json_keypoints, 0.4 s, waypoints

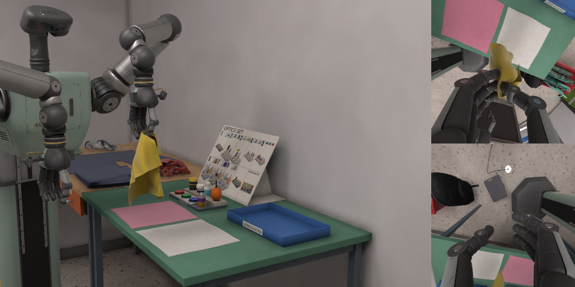R 367 -133 174, 1 0 -100, -100 -1 -1, 33, tips 0 -26 145, 23 24 147, 0 25 147, -23 24 147. L 432 143 335, 4 0 -100, 100 2 4, 0, tips 0 4 142, 23 -14 147, 0 -13 148, -23 -14 146. Base. Camera 1634 -844 566, -67 73 -17, 74 68 0
{"right": {"points": [366.2, -133.5, 293.9, 393.4, -132.7, 174.0, 340.2, -133.4, 173.7], "thumb": [0.0, -25.9, 145.1], "index": [23.0, 24.1, 146.9], "middle": [0.0, 24.9, 147.0], "ring": [-23.0, 24.2, 146.7]}, "left": {"points": [427.8, 143.6, 455.1, 442.4, 143.6, 335.6, 422.4, 143.2, 334.8], "thumb": [0.0, 3.7, 141.5], "index": [23.0, -14.2, 146.6], "middle": [0.0, -12.7, 148.5], "ring": [-23.0, -14.0, 146.4]}, "base": [0.0, 0.0, 0.000]}

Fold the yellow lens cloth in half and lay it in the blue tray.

{"right": {"points": [366.1, -133.3, 293.9, 393.7, -132.6, 174.1, 339.8, -133.3, 173.8], "thumb": [0.0, -26.0, 145.0], "index": [23.0, 23.4, 146.8], "middle": [0.0, 25.6, 147.0], "ring": [-23.0, 23.6, 146.6]}, "left": {"points": [427.0, 144.1, 454.6, 441.4, 143.8, 335.1, 421.4, 143.3, 334.3], "thumb": [0.0, -0.6, 139.4], "index": [23.0, -14.1, 146.4], "middle": [0.0, -4.4, 145.1], "ring": [-23.0, -14.2, 146.5]}, "base": [0.0, 0.0, 0.004]}
